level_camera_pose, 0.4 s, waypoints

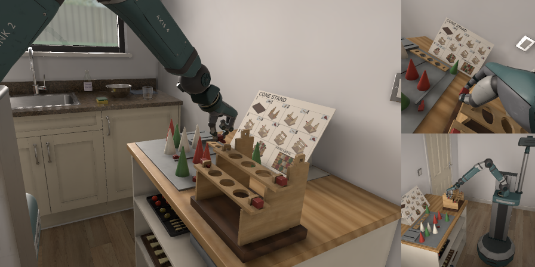R 68 267 818, -6 96 29, 88 -8 48, 5, tips 15 33 124, 15 60 126, 7 45 64. Base. Camera 473, 1 31 95, 100 -4 0
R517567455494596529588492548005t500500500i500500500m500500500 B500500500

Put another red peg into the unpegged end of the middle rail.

R517569455494595530588491546000t501514496i502486496
